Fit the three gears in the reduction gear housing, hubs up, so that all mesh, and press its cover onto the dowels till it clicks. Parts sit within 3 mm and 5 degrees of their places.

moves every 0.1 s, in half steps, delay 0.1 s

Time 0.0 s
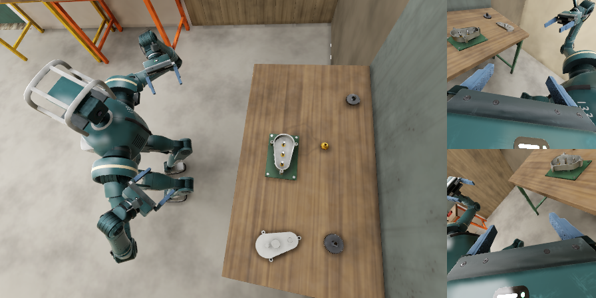C566 R413696303547548574570531435110e360737241 L411688401529546416407494464110e393731481

hold
R500496500 L500496500
R500484500e500484500 L500484500e500484500
R500470500e500470500 L500470500e500470500
R500458500e500458500 L500458500e500460500
R500450500e501448497 L500450500e504450498
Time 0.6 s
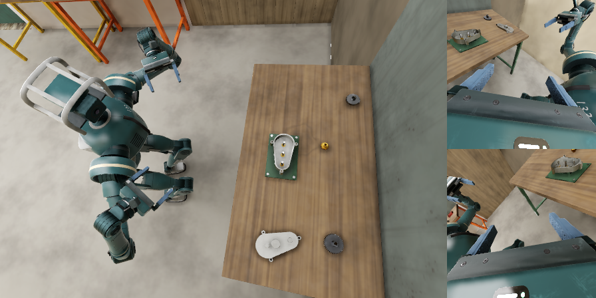C566 R413693303547548574570531435110e361733241 L411685401529546416407494464110e393727481

R500450500e501450497 L500450500e504450498
R500456500e500458500 L500458500e500456500
R500458500e500458500 L500458500e500458500
R500462500e500462500 L500462500e498462501
R500462500e500462500 L500462500e500462500
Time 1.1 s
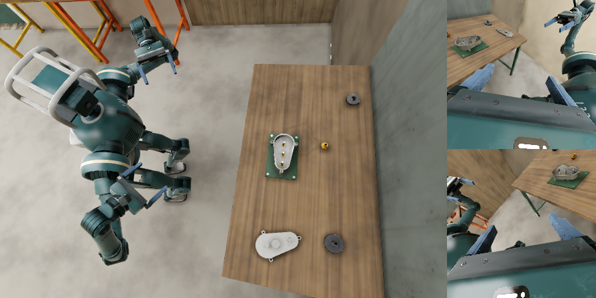C566 R413680303547548574570531435110e361720240 L411672401529546416407494464110e394714481

R500462500e500462500 L500462500e500462500
R500462500e500464500 L500462500e500462500
R500462500e500464500 L500462500e500462500
R500466500e499466503 L500466500e498466501
R500474500e498476505 L500474500e494474501
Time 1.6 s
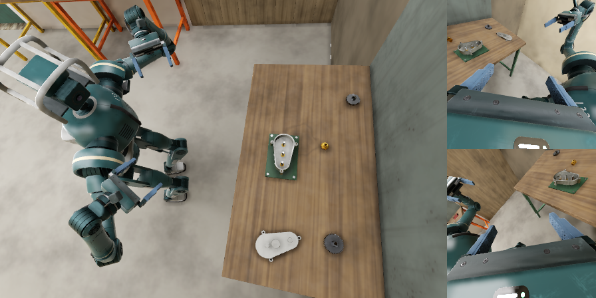C566 R413669303547548574570531435110e361710240 L411661401529546416407494464110e394704481

hold
hold
hold
hold
hold
hold
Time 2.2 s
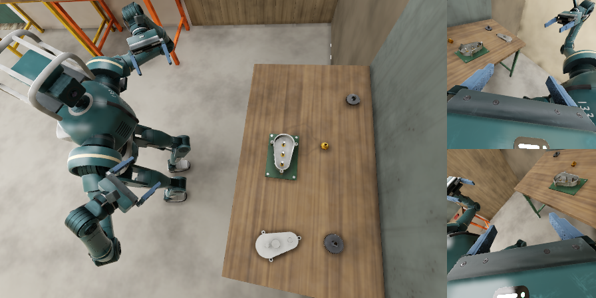C566 R413666303547548574570531435110e360707241 L411658401529546416407494464110e393700481

B505500498
B514501494
B524502490
B534502485
B543502481
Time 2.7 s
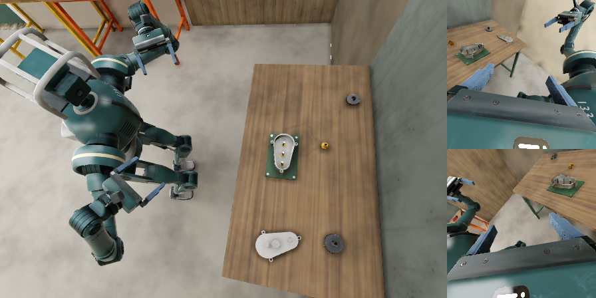C566 R418666302549548573568531434110e364707242 L419658401528546415406494466110e400700481

L502500499 B552502478
B558503476
B562503473
B565502471
B567502471
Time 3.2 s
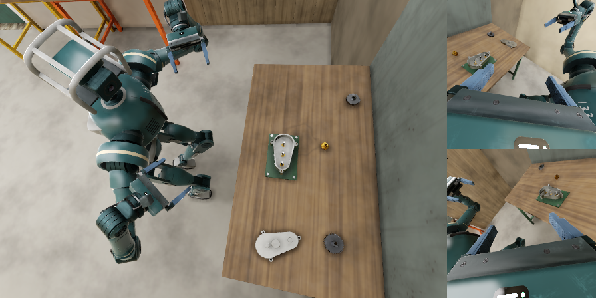C566 R442666298555548568562531428110e381707243 L451658396520546413403494475110e438700478

B567503472
B565503472
B561503473
B556502475
B551502478
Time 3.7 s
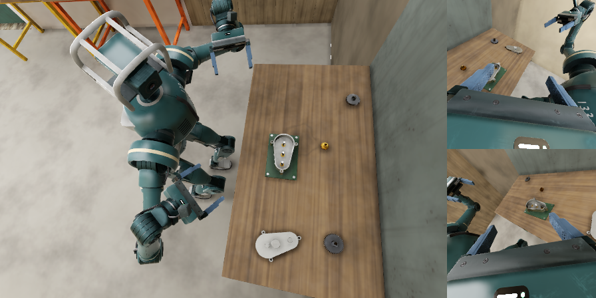C566 R469666291562548562554531422110e403707242 L489658387510546412401494485110e484700470

B543502482
B534502486
B524501489
B513501494
hold
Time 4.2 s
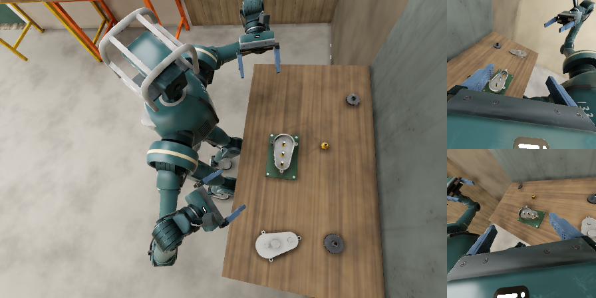C566 R484666286566548558549532419110e416707241 L509658380505546411401494491110e512700463

hold
hold
hold
hold
hold
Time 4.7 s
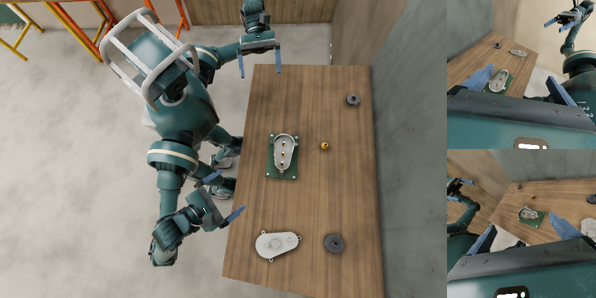C566 R483666286566548558549531419110e416707241 L509658381505546411401494491110e513700462

R520518491498506501460 L521516505502492499460
R544538480494514501460 L547536511504484500460
R565554473492520502460 L568552515505478502460
R577564469490522503460 L581560519507472501460
R580568467489524504460 L587564521507470501460
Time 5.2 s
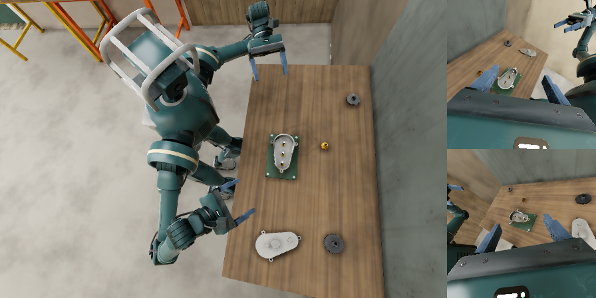C566 R494675281571551548539528413083e416709242 L520666383516548414403494478087e510705466

R581568465489526504465 L587564521507470501460
R583568464489526506500 L588564523507470501500
R583568464491526505500 L589562524507470501500e480524509
R583566464491526505500 L587562525507468501500e484522504
R584568465490526508500 L589564524508468502500
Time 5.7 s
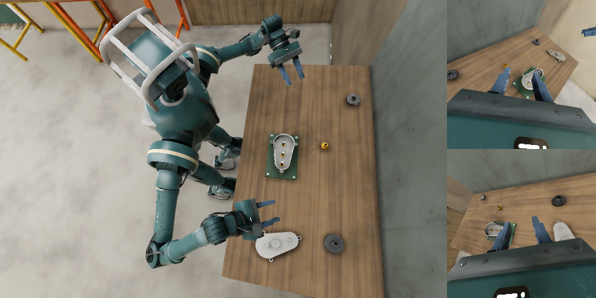C566 R516694272577559526517521404044e414705240 L544684389539554425413495452043e503712472

R584568465490526508500 L586564524508470502500
R582568462490528508500e535336490 L587564525506470503500
R579568461492528507500e566330507 L587562525506468503500
R581570469492524507500e598362521 L586562524506468503500
R581570469493524508500e614412529 L585562522506470503500
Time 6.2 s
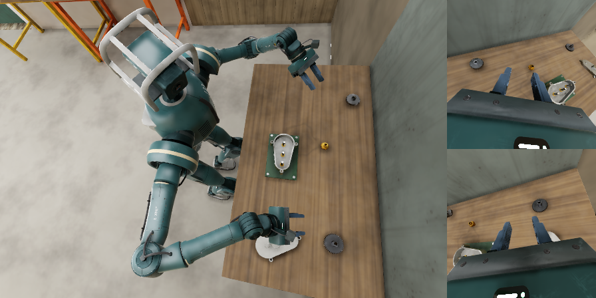C566 R538713262575566502492512401044e423669238 L568701396556560443430497428042e501717471

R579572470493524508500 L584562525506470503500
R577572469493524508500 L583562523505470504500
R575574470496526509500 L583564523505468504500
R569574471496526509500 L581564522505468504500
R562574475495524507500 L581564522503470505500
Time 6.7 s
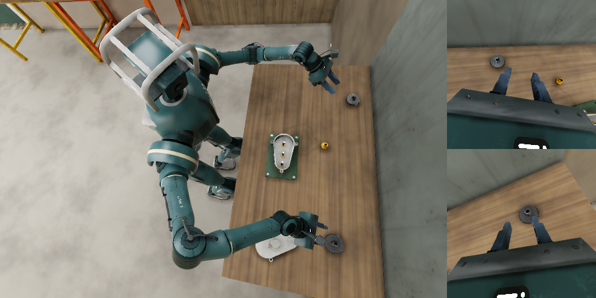C566 R556731253568571483472505404044e454657246 L588717401566565462451498413042e503720464

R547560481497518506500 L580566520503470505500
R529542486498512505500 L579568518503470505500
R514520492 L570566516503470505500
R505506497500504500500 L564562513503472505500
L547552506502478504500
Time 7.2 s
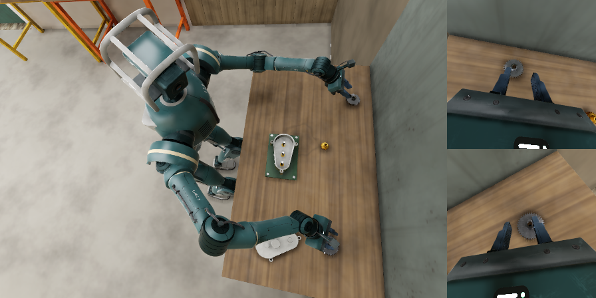C566 R567745249561574472459500409044e471663254 L610736407569570483477499403042e510721452

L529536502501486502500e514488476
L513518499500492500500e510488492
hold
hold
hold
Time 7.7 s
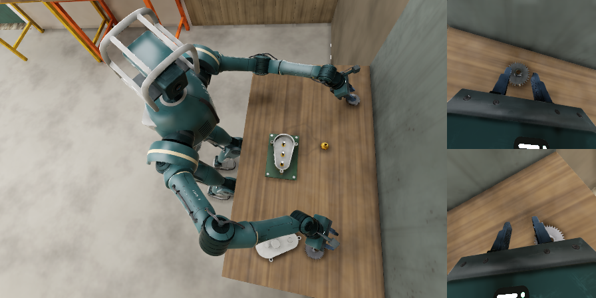C566 R567744248561574471458500409044e471663254 L617744408569572492489500401042e513719446

R471496498500498500500 L500500500
R442494493499496498500
R417492491499494498500e425486459
R403492489500494500500e413482461
R396494489500494500500
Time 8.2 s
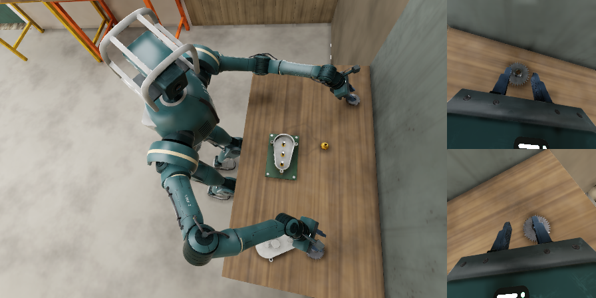C566 R553743247562573473461500408044e461661248 L617744408570571492489500401042e513719446

R393496488
R403498489498496501500
R416498489498496501500e383560470
R425498489500496500500e379600480
R442502493500496500500
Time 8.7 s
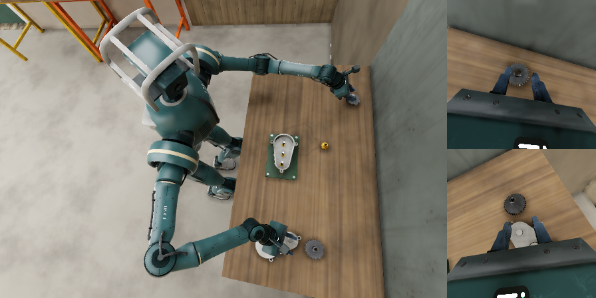C566 R527742245564573476464500407044e430668238 L617744408569571492489500401042e513719446

R454502500500496500500e412662514
R458502498e430634527
R456502495498498501500e444588531
R458500494
R455502493500498500500
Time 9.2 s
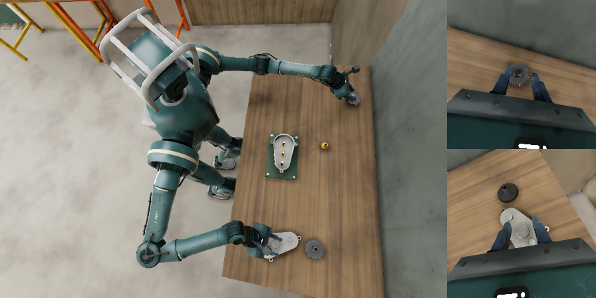C566 R515742245565573478467500405044e407703241 L617744408570571492489500401042e513719446

R463502495
R480500497
hold
hold
hold
R521488500501502502500
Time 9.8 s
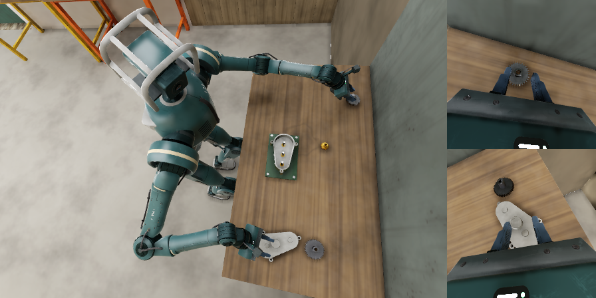C566 R509742244565573478468500405044e399711247 L617744408570571492489500401042e513719446

R539476501501506502500
R544480501501508502500
R542492502500506500500
R542496502500504500500
R541496500500506500500
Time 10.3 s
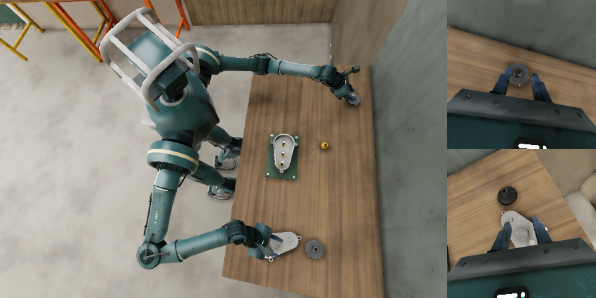C566 R517739244563574476464500407044e410700240 L617744408570571492489500401042e513719446

R544498497501508502500e583334489
R556502499501508502500e607350508
R570510507502508504500e619402521
R578510505501510502500e619432530
R583514502503512501500e613458536
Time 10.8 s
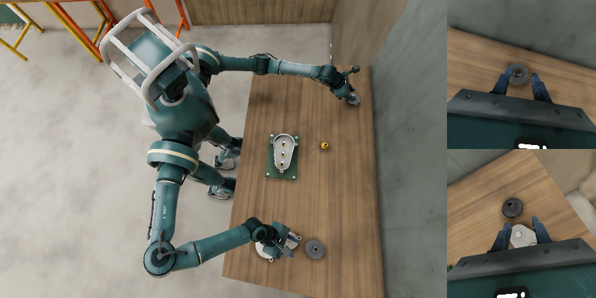C566 R529739243561574471458500409044e434664239 L617744408570571492489500401042e513719446

R575516500503510501500
R555520500501508502500
R530514497500504500500
R512504498
R502500499
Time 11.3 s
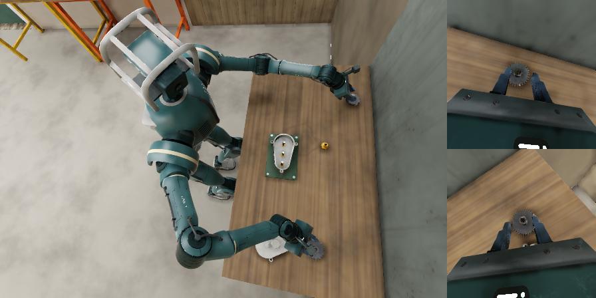C566 R548743243556576467450500413044e457659247 L617744408569571492489500401042e513719446

hold
hold
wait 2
R498500496
hold
hold
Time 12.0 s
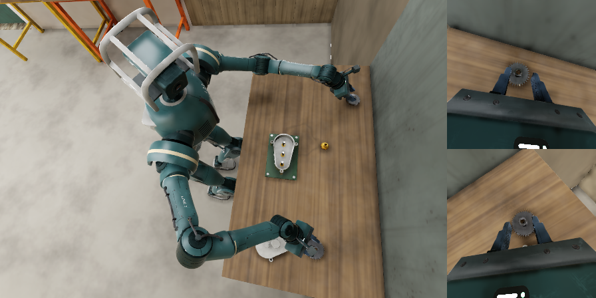C566 R548743242557575467450500413044e457659247 L617744408570571492489500401042e513719446

hold
R505514497
R511530494500498500500
R515538494500496500500
R515538494500496500500
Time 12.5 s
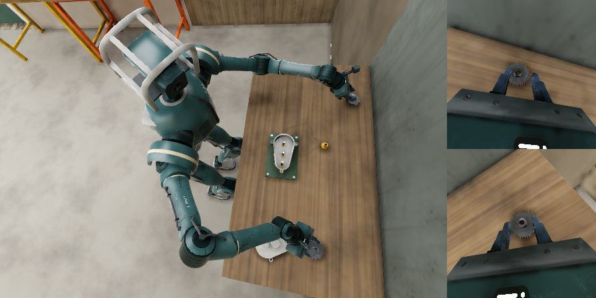C566 R550748242557575468451500413044e459661247 L617744408570571492489500401042e513719446

R513534495500496500500
R509526495e518508508
R505512497e511498508
hold
hold
